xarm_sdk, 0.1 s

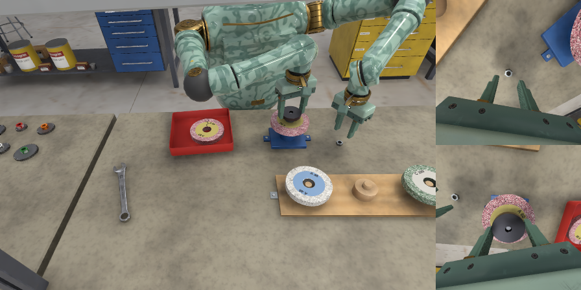R 408 20 124, -1 0 -100, 7 -100 0, 65. L 482 180 65, 1 0 -100, -94 -34 -1, 40. Base. Camera 1037 -335 678, -70 12 -71, 22 97 -6
right.set_servo_cartesian([407.9, 19.9, 123.8, -179.9, 0.3, 4.0])
right.set_gripper_position(502)
left.set_servo_cartesian([481.8, 179.6, 65.4, -179.6, 0.0, -70.3])
left.set_gripper_position(308)
base.move(0.0, 0.0, 0.0)

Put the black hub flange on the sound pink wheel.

right.set_servo_cartesian([407.8, 19.3, 122.9, -179.9, 0.3, 4.0])
right.set_gripper_position(423)
left.set_servo_cartesian([481.7, 179.7, 65.3, -179.6, 0.0, -70.3])
base.move(-0.1, 0.0, 0.0)
